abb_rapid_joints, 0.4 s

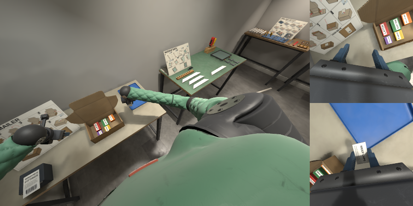R joints 27 37 -45 107 30 -93 68, 718 -216 101, 25 -10 -96, -37 -93 -1, 34. L joints 41 59 -60 131 36 -82 29, 640 258 255, 48 1 -88, -52 -80 -30, 70. Torso joints 932. Base. Camera 122 -45 844, 49 -38 -79, -60 -80 0
T_ROB_R: MoveAbsJ [27.2,36.5,-45.4,107.2,30.2,-92.7,67.5], vmax, fine, tool0;
T_ROB_R: g_MoveTo 34.4;
T_ROB_L: MoveAbsJ [40.8,59.1,-60.3,130.7,36.3,-82.1,28.7], vmax, fine, tool0;
T_ROB_L: g_MoveTo 69.7;
Set_torso [932.2];
Set_base [0.0,0.0,0.0];

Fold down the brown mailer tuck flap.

T_ROB_R: MoveAbsJ [29.2,31.6,-51.0,113.7,29.2,-97.9,63.6], vmax, fine, tool0;
T_ROB_R: g_MoveTo 25.3;
T_ROB_L: MoveAbsJ [55.3,49.7,-66.7,125.6,42.4,-87.2,-2.8], vmax, fine, tool0;
